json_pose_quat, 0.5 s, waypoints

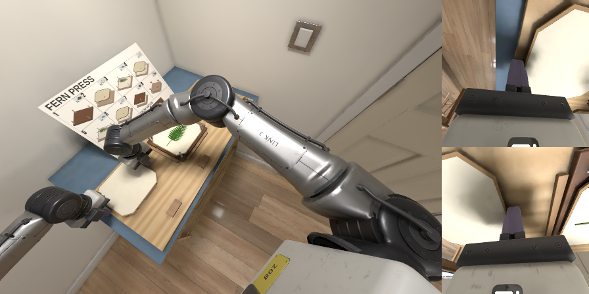R 588 44 43, 0 0 -100, 36 -93 0, 0. L 512 239 42, 0 0 -100, 36 -93 0, 0. Base. Camera 209 -42 605, 36 -31 -88, -65 -76 0
{"right": {"position": [0.588, 0.044, 0.043], "rotation": [0.001, 0.983, 0.185, 0.001], "gripper": 0.000}, "left": {"position": [0.512, 0.239, 0.042], "rotation": [0.001, -0.983, -0.185, 0.000], "gripper": 0.000}, "base": [0.000, 0.000, 0.000]}

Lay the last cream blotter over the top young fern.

{"right": {"position": [0.586, 0.052, 0.042], "rotation": [0.001, 0.983, 0.185, 0.002]}, "left": {"position": [0.515, 0.231, 0.042], "rotation": [0.001, -0.983, -0.185, -0.001]}}
